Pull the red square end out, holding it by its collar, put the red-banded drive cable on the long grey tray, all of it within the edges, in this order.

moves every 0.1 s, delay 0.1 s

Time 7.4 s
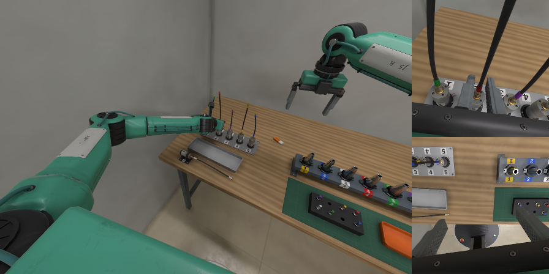C544 R590581362500600499595500468110e630538279 L522642426543550576587500451018e419586345

L500506499
hold
L500500498
L500499498500500500482
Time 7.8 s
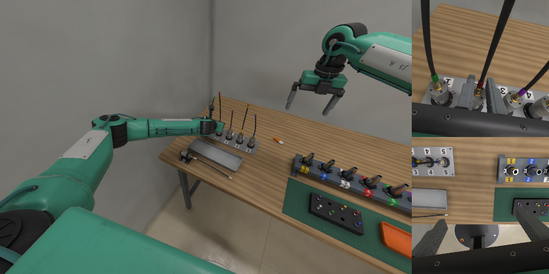C544 R590581362500600499595500468110e630538279 L522645426543550575587500451018e419588344

hold
hold
L500499499
hold
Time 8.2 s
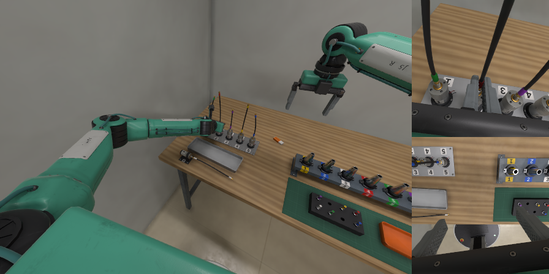C544 R590581362500600499595500468110e630538279 L522645426543550575587500451007e419588344

hold
L500496499
L500493499
L500488499
L500484499
L500484499
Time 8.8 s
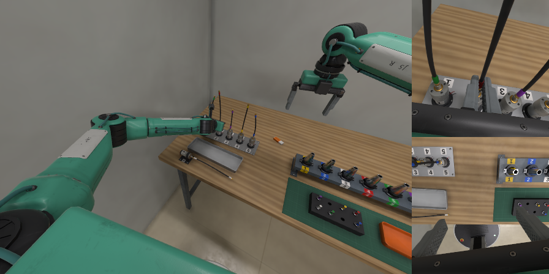C544 R590581362500600499595500468110e630538279 L522643426543550575587500451007e419587344

L500486498
L500489499e502491503
L499491500
L499495499
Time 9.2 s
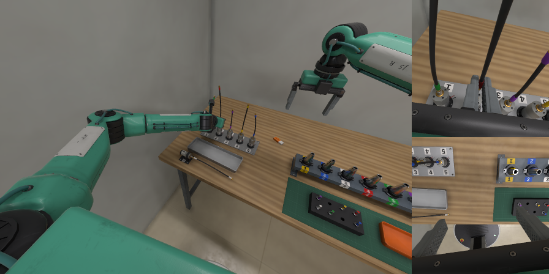C544 R590581362500600499595500468110e630538279 L522637426543550575587500451007e418583345

hold
hold
L493498483500493501500
L486497468500486500500
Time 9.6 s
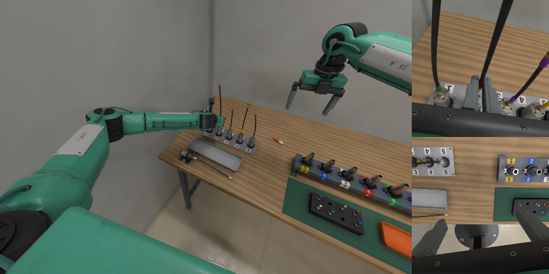C544 R590581362500600499595500468110e630538279 L522635426543550575587500451007e418582346

L487496465498485496500
L492498468495486493500e498508497
L495499471492486491500
L498499474491487490500
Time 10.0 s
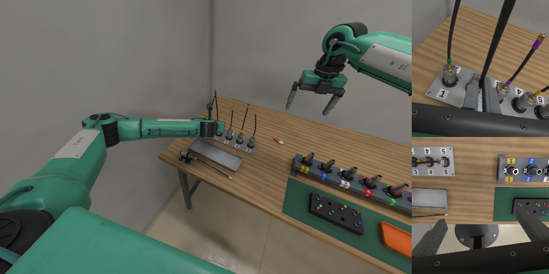C544 R590581362500600499595500468110e630538279 L517635412529551581595493470007e414587344

L500500474491487490500
L502500474491488490500
L503500476490488490500
L505501477489488491500e509506501
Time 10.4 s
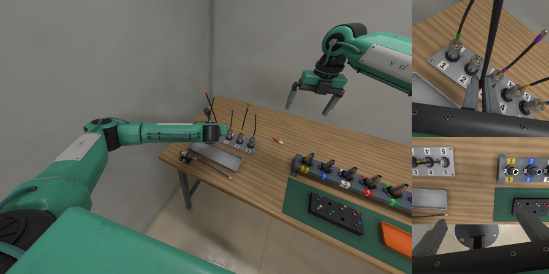C544 R590581362500600499595500468110e630538279 L517635401522559578597476491007e414591342

L506502478488489492500
L507502479488489492500
L507503480488489492500
L507503481487489492500
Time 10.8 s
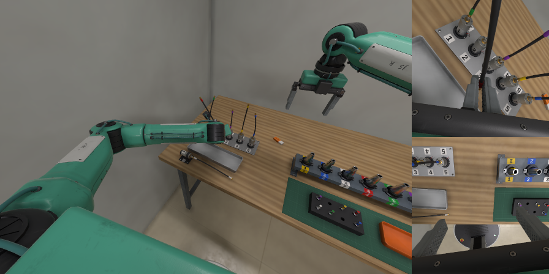C544 R590581362500600499595500468110e630538279 L519636392517569570592463514007e418594342

L507504483487490492500
L508505483486490492500
L509505484486491493500e511506500
L508505486486492494500e510505500
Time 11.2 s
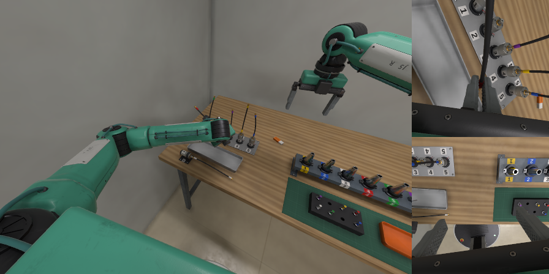C544 R590581362500600499595500468110e630538279 L523638384516580557583457537007e422598342

L508506486485492493500e509507499
L507507487484492493500
L506507489484493494500
L506508490484493494500
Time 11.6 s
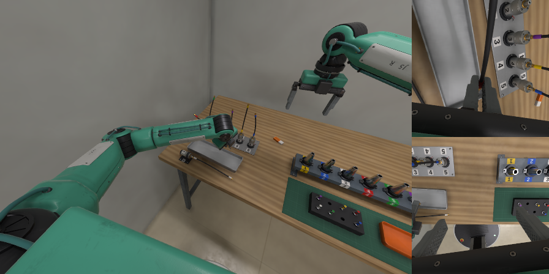C544 R590581362500600499595500468110e630538279 L527641378519590539572460556007e425601341

L507508490484494494500
L506508491484494494500
L504509493483495495500
L504509494483496495500
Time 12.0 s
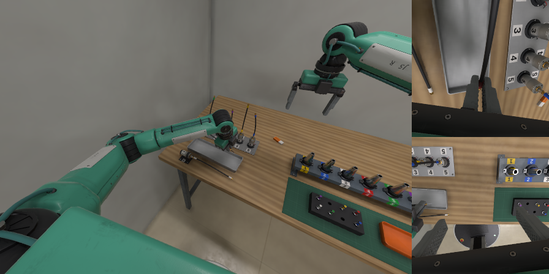C544 R590581362500600499595500468110e630538279 L530645374524595518563471572007e427605339

L504509494483496494500
L502509495483497494500
L501508496483498495500
L501509497483498495500
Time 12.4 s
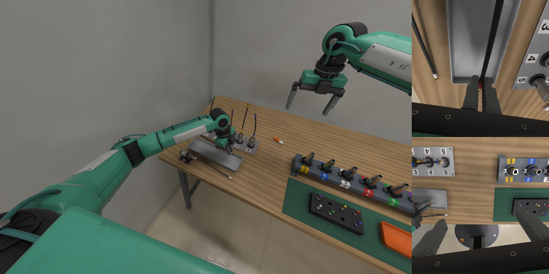C544 R590581362500600499595500468110e630538279 L531650372532595494556487581007e429610337

L501508498486499493500
L501506498490499492500e502506496
L500503498495499495500
hold
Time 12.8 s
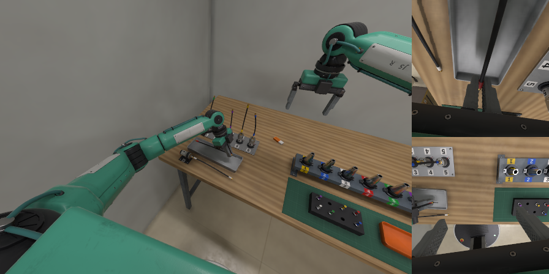C544 R590581362500600499595500468110e630538279 L532654371541588474554500584007e431613335

L499499499500500500500
hold
hold
hold
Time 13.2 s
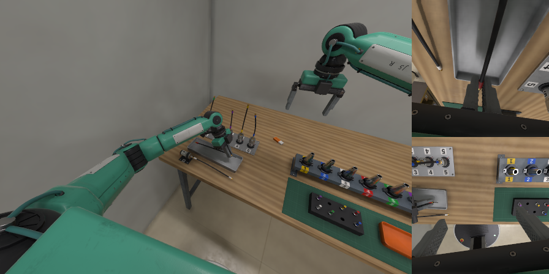C544 R590581362500600499595500468110e630538279 L532654371542587473554500584007e430614335

L500506499
L500513499500501500500
L500516498
L500514499500500501500
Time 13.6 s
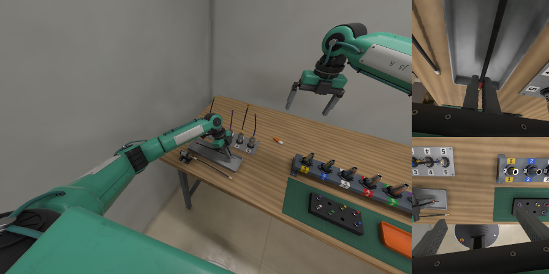C544 R590581362500600499595500468110e630538279 L532658372542586472555500584007e431615334

L500511499
L500509499
L500507499
L499504499
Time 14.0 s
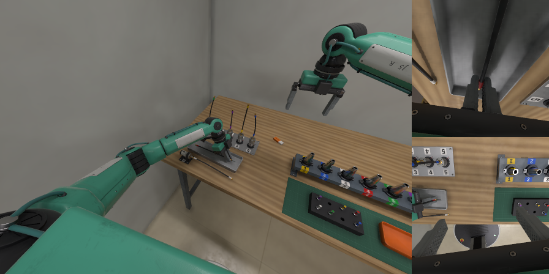C544 R590581362500600499595500468110e630538279 L532664371541587472554501584007e432617333

L499502499
hold
hold
hold
L500498499500500500517
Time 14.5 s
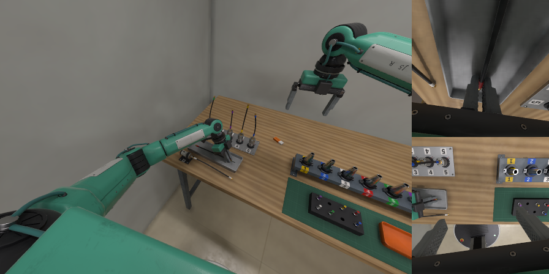C544 R590581362500600499595500468110e630538279 L532665371541587473554501584007e432617333

hold
L499499499
hold
L499493499
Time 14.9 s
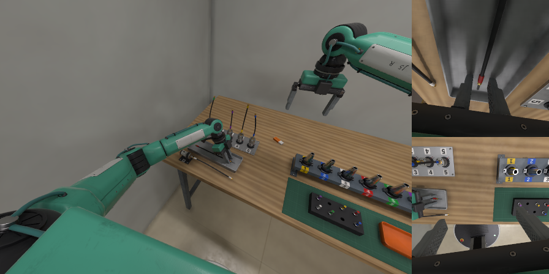C544 R590581362500600499595500468110e630538279 L532665371541587472555501584024e432617333

L499483498
L498472497500500500523
L497463495
L495458491500500500540
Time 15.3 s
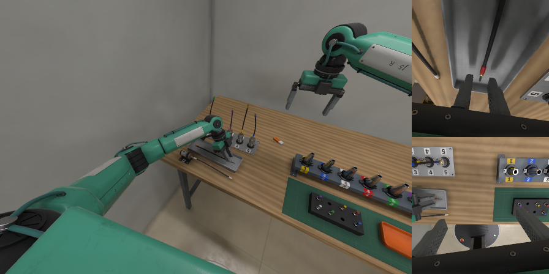C544 R590581362500600499595500468110e630538279 L532658371541587472554501584028e431615334

L493456487500500500538e489486507
L493458486500500499540e489486507
L492464487500501500525
L494475489
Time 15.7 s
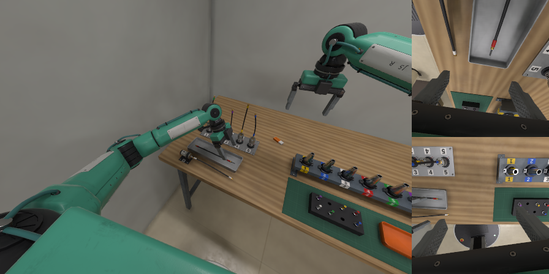C544 R590581362500600499595500468110e630538279 L529640366542587473554500584106e426610337

hold
L500498498
hold
hold
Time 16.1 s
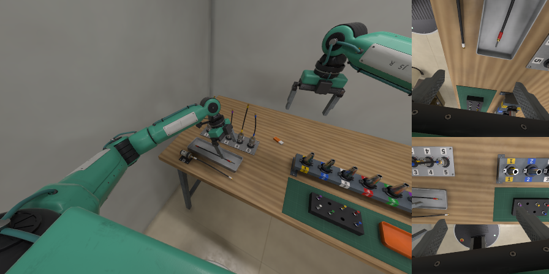C544 R590581362500600499595500468110e630538279 L528633364541587473555500584110e424608338

hold
hold
hold
hold
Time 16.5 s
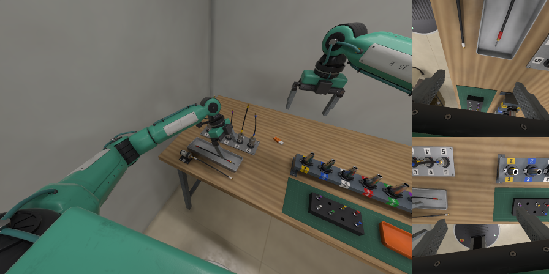C544 R590581362500600499595500468110e630538279 L528633364541587472555501584110e424608338

hold
hold
hold
hold
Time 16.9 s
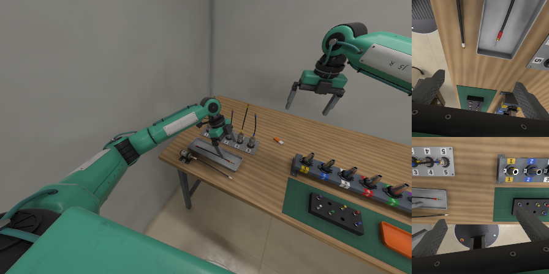C544 R590581362500600499595500468110e630538279 L528633364541587472555501584110e424608338

hold
hold
hold
hold
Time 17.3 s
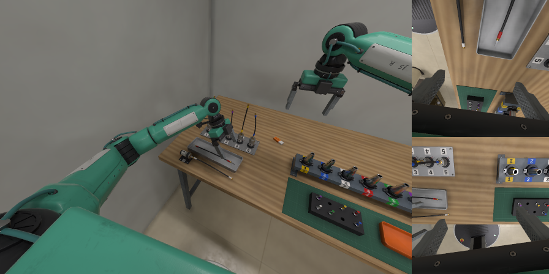C544 R590581362500600499595500468110e630538279 L528633364541587472555501584110e424608338

hold
hold
hold
hold
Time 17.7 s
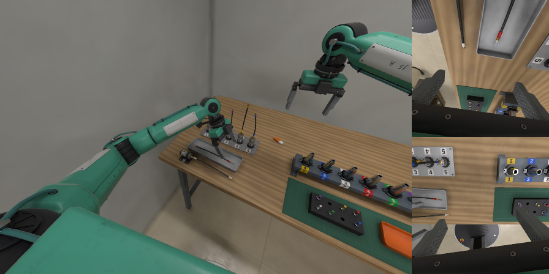C544 R590581362500600499595500468110e630538279 L528633364541587472555501584110e424608338

hold
hold
hold
hold
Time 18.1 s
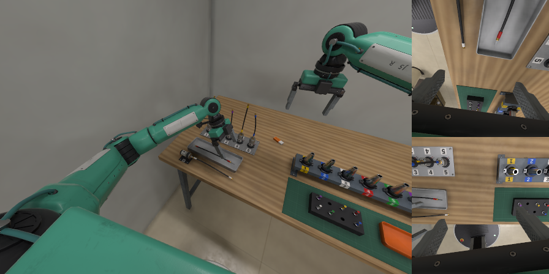C544 R590581362500600499595500468110e630538279 L528633364541587472555501584110e424608338

done
